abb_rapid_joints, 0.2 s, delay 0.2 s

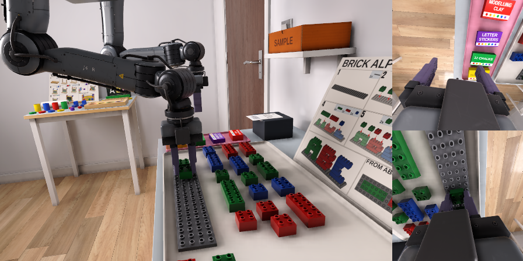R joints -23 -6 1 103 27 -79 54, 277 -255 801, 0 0 -100, -99 -11 0, 30. L joints -15 6 -21 110 3 -94 19, 320 140 881, 0 0 -100, 0 -100 0, 94. Torso joints 585. Base. Camera 323 -821 1062, -2 96 -28, 100 0 -7
T_ROB_R: MoveAbsJ [-23.0,-5.9,0.6,103.0,26.6,-78.8,54.4], vmax, fine, tool0;
T_ROB_R: g_MoveTo 30.3;
T_ROB_L: MoveAbsJ [-14.9,6.1,-21.0,110.3,3.0,-94.2,18.8], vmax, fine, tool0;
T_ROB_L: g_MoveTo 94.0;
Set_torso [585.4];
Set_base [0.0,0.0,0.0];

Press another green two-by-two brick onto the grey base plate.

T_ROB_R: MoveAbsJ [-22.7,-6.4,1.0,102.0,26.3,-78.0,54.3], vmax, fine, tool0;
T_ROB_R: g_MoveTo 16.3;
T_ROB_L: MoveAbsJ [-14.8,6.1,-21.0,110.2,3.0,-94.2,18.8], vmax, fine, tool0;
Set_base [0.0,0.2,0.0];
